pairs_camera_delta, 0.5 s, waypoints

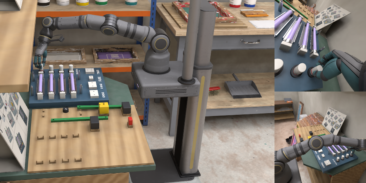R -485 -131 2147, -5 89 45, -41 40 -82, 14, tips 13 25 104, 18 51 105, 3 53 105. Base. Camera 969, 5 -89 -46

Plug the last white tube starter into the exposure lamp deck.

position x=-1 y=+6 z=+3 rotation rx=-0.3 ry=+0.2 rz=+0.0 grip=-14 thumb thumb_x=+0 thumb_y=+8 thumb_z=-2 index index_x=+0 index_y=-5 index_z=-1 middle middle_x=+1 middle_y=-5 middle_z=-2
